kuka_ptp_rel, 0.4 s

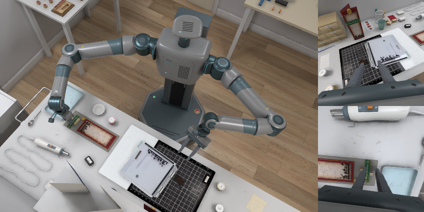R joints 76 67 -78 86 -95 93 32, 576 -551 41, -7 -1 -100, -23 -97 3, 34. L joints 92 58 -84 134 -114 71 54, 583 200 185, 56 -27 -79, -44 -90 0, 51. Torso joints 612. Base. Camera 1116 172 1676, -45 -12 -88, -34 94 4

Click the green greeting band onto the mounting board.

R: PTP_REL {A1 1.36, A2 -0.53, A3 -1.84, A4 0.93, A5 -0.70, A6 1.07, A7 -9.65}
L: PTP_REL {A1 0.06, A2 0.03, A3 0.04, A4 0.00, A5 0.11, A6 0.01, A7 -0.04}
